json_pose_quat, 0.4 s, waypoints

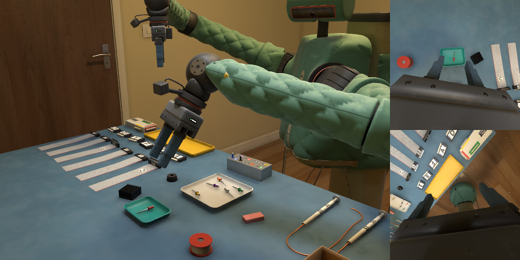R 641 20 277, 0 0 -100, 0 -100 0, 110. L 632 557 132, 52 19 -83, 34 -94 0, 51. Camera 586 1267 417, -5 -95 -30, -100 6 -3
{"right": {"position": [0.641, 0.020, 0.277], "rotation": [0.001, 1.000, 0.000, -0.001], "gripper": 0.110}, "left": {"position": [0.632, 0.557, 0.132], "rotation": [0.052, -0.942, -0.166, -0.287], "gripper": 0.051}}

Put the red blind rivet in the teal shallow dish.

{"done": true}
